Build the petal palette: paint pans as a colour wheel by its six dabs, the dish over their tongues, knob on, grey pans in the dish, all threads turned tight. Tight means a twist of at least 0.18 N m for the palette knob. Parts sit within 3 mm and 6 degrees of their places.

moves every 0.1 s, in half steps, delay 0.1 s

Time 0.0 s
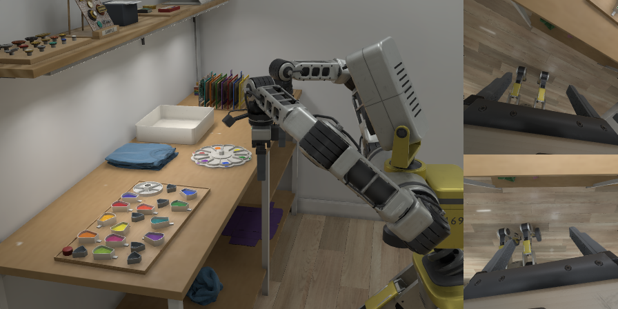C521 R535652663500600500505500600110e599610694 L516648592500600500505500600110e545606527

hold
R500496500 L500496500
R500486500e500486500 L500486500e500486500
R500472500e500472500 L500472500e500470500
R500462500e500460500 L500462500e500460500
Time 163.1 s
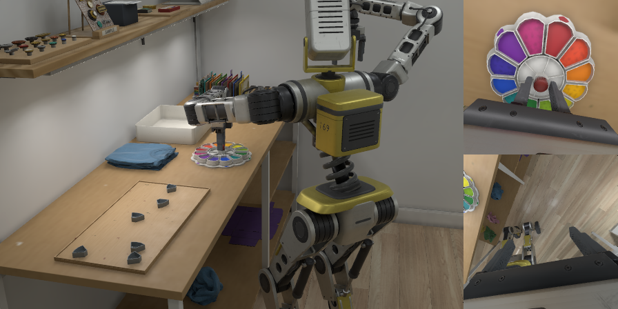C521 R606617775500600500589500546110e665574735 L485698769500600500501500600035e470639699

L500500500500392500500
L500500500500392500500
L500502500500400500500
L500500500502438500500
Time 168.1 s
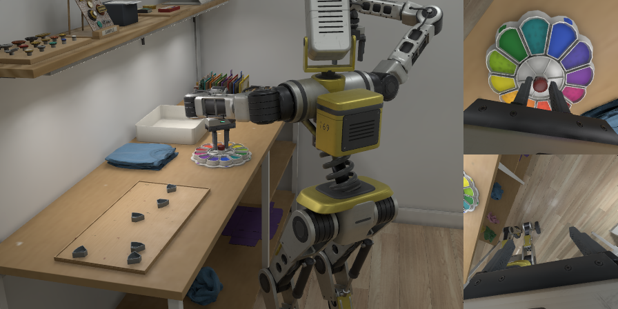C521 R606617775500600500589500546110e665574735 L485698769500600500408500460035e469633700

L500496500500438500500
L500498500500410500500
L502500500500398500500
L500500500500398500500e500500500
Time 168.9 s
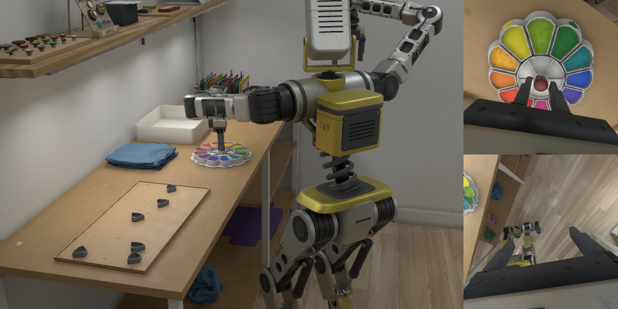C521 R606617775500600500589500546110e665574735 L485698769500600500515500401035e469635700

L500500500500398500500
L500500500500396500500
L500500500500396500500
L500500500500396500500e500502500
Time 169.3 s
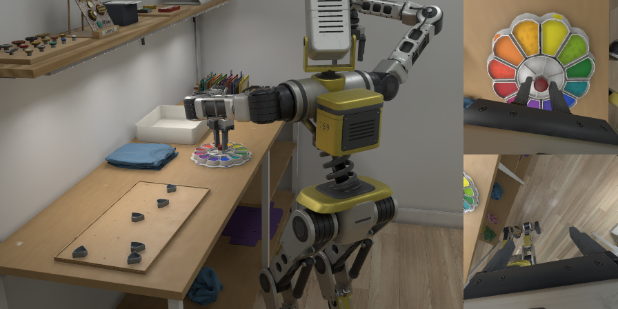C521 R606617775500600500589500546110e665574735 L485698769500600500580500440035e469635699

L502500500500398500500
L500500500500398500500
L500500500500396498500e500502500
L500500500500396500500
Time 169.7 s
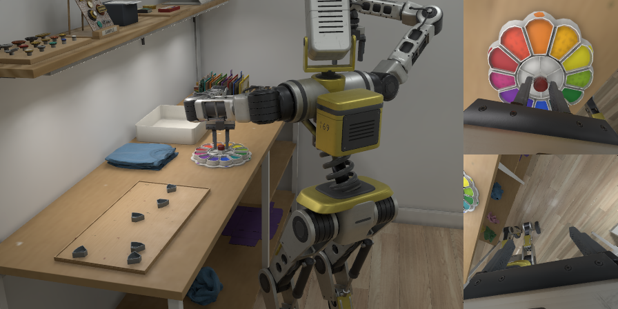C521 R606617775500600500589500546110e665574735 L486698769500600500599500513035e469636699

L498500500500396500500
L500500500500398500500
L500500500500398500500
L502500500500396500500e500502498
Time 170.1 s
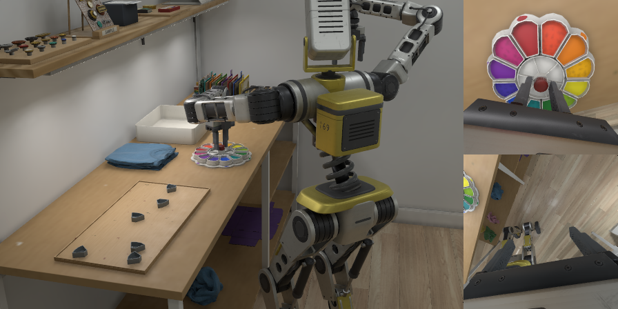C521 R606617775500600500589500546110e665574735 L485697770500600500561500579035e469638699

L500500500500396500500
L500500500500398500500
L500500500500398500500
L500500500500396500500e500504498
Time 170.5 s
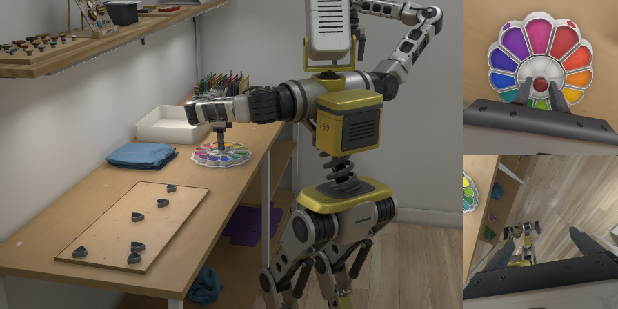C521 R606617775500600500589500546110e665574735 L485698769500600500497500600035e470638699

L500500500500396500500
L500500500500404500500
L502502500500440500500
L500500500
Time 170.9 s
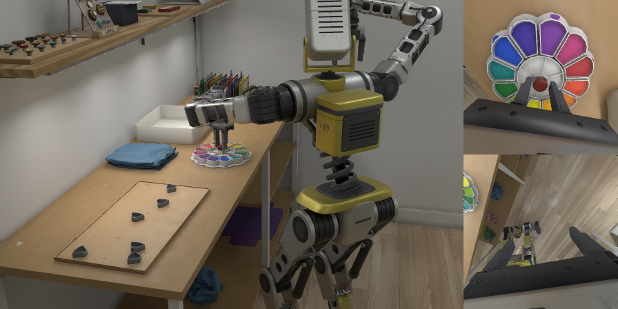C521 R606617775500600500589500546110e665574735 L485698769500600500425500566035e470640699

hold
L500500500502500500485
L500500500
hold
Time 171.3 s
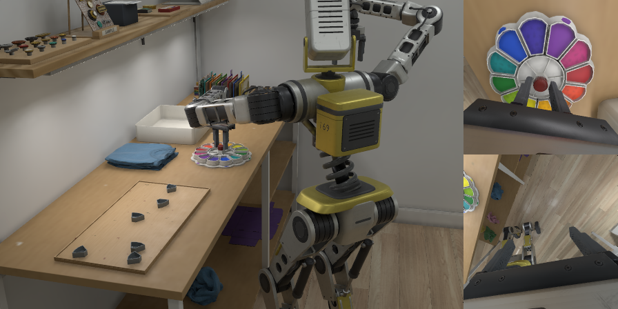C521 R606617775500600500589500546110e665574735 L486698769500600500423500563026e470640699

hold
L500500500500504500492
L500502500500516500500
L500504500500534500500
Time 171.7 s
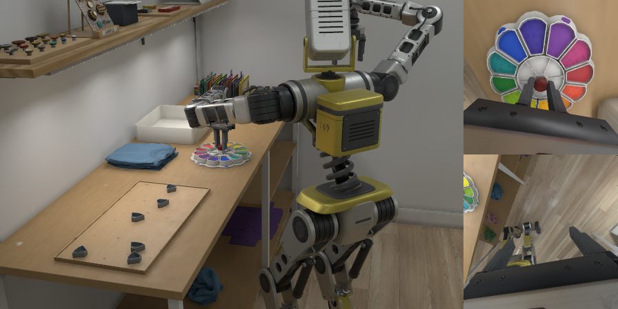C521 R606617775500600500589500546110e665574735 L486698769500600500426500567026e470640699

L500504500500564500500e498492502
L500504500500590500500
L500504500500600500500
L500504500500604500500
